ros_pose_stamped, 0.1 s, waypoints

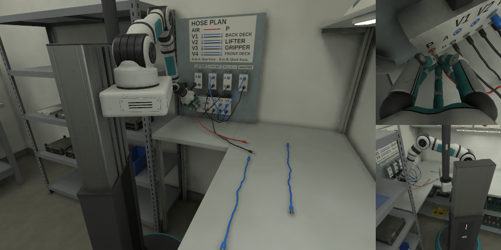R 295 662 121, 57 44 -70, -10 -80 -59, 11, tips 0 -13 147, 12 -4 147, 8 12 147, -8 11 147, -13 -4 147. Base. Camera 224 -713 530, 1 93 -37, 100 -2 -2
pose: {position: {x: 0.2952, y: 0.6621, z: 0.1212}, orientation: {x: -0.911, y: 0.140, z: -0.268, w: 0.280}}
gripper: {position: 0.0114}
thumb: {thumb_x: 0.0000, thumb_y: -0.0131, thumb_z: 0.1468}
index: {index_x: 0.0123, index_y: -0.0038, index_z: 0.1466}
middle: {middle_x: 0.0080, middle_y: 0.0116, middle_z: 0.1471}
ring: {ring_x: -0.0078, ring_y: 0.0114, ring_z: 0.1471}
little: {little_x: -0.0127, little_y: -0.0041, little_z: 0.1468}
base: {forward: 0.0000, left: 0.0000, turn_left: 0.000}

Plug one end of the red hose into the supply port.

pose: {position: {x: 0.2948, y: 0.6616, z: 0.1214}, orientation: {x: -0.879, y: 0.105, z: -0.278, w: 0.373}}
gripper: {position: 0.0000}
thumb: {thumb_x: 0.0000, thumb_y: -0.0126, thumb_z: 0.1467}
index: {index_x: 0.0120, index_y: -0.0040, index_z: 0.1465}
middle: {middle_x: -0.0051, middle_y: 0.0055, middle_z: 0.1396}
ring: {ring_x: 0.0032, ring_y: 0.0113, ring_z: 0.1435}
little: {little_x: -0.0121, little_y: -0.0043, little_z: 0.1467}
